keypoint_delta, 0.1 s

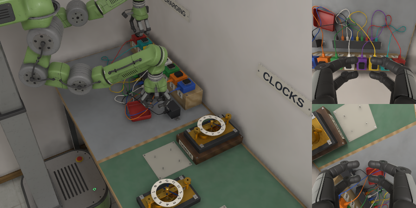R -8 984 1065, 0 100 0, -100 0 -10, 17, tips 19 -16 131, 18 17 130, -18 16 131, -18 -16 131. L -85 893 1497, 0 100 0, -50 0 87, 24, tips 19 20 131, 18 -20 131, -18 -20 130, -18 20 131. Base. Camera 1966, 0 68 74, 100 1 0

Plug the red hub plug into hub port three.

done
